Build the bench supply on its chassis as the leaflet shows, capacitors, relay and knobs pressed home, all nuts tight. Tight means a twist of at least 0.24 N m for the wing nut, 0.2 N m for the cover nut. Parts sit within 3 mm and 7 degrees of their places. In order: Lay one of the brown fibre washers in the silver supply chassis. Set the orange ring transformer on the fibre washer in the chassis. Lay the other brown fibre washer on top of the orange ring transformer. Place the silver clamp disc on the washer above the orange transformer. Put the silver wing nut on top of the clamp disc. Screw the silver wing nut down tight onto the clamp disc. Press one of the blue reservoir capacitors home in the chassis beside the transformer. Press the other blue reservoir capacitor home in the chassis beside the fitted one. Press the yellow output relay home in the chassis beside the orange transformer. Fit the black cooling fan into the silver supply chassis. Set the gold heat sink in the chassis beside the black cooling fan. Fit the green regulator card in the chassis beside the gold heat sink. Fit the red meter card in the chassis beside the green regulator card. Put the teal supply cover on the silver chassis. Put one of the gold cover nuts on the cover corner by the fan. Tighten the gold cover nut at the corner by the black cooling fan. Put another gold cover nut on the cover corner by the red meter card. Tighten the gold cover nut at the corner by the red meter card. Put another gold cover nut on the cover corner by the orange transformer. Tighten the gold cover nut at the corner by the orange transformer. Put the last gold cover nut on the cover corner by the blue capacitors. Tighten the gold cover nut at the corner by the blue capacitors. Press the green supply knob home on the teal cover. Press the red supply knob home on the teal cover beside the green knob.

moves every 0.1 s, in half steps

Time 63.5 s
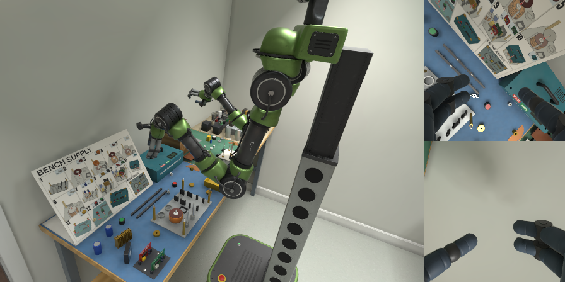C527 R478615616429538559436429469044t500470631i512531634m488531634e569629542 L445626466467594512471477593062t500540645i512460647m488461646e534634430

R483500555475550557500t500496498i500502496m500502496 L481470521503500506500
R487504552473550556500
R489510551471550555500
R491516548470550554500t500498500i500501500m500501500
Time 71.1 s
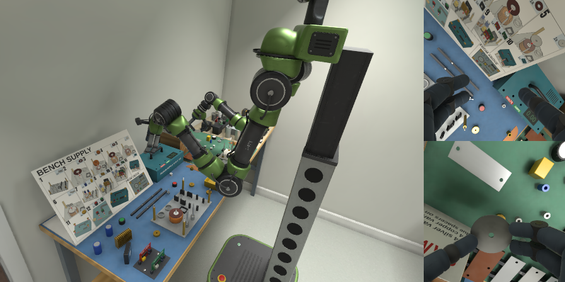C527 R492661592499600501598500518034t500473629i512524631m488524631e576631544 L443623468465593513472476593062t500540645i512460647m488461646e531634431

R573478431
R555484448
R533490470
hold
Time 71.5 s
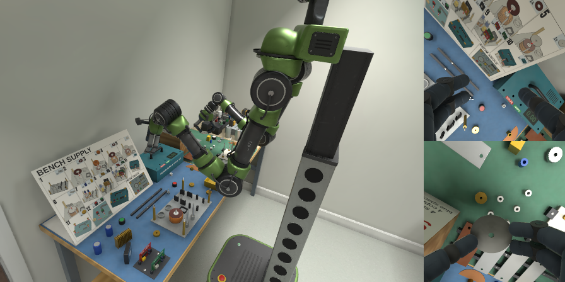C527 R502658583500600500598500518034t500473629i512524631m488524631e584634537 L443623468465593513472476593062t500540645i512460647m488461646e530634431

hold
hold
hold
hold
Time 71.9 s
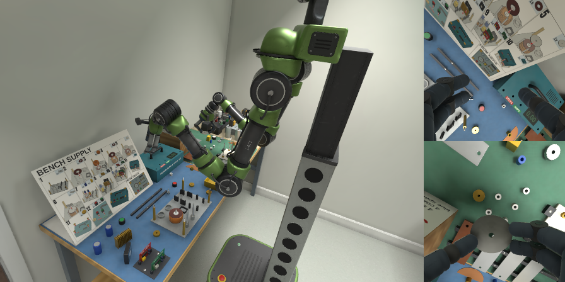C527 R503658582500600500598500518034t500473629i512524631m488524630e585634537 L443623468465593513472476593062t500540645i512460647m488461646e530634431

B499503500
B494510501
B488522501
B482534501
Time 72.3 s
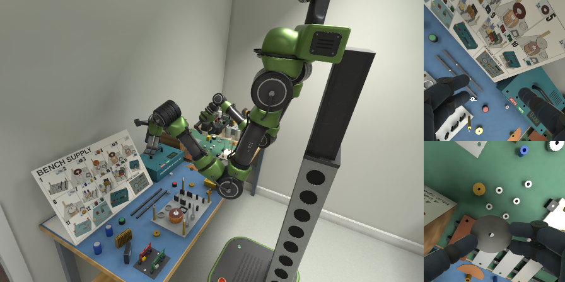C527 R503659577500600499598500518034t500473629i512524631m488524631e585634532 L444623463465593513472477593062t500540645i512460647m488461646e531634426

B477544502
B473551503
B470556503
B469558502
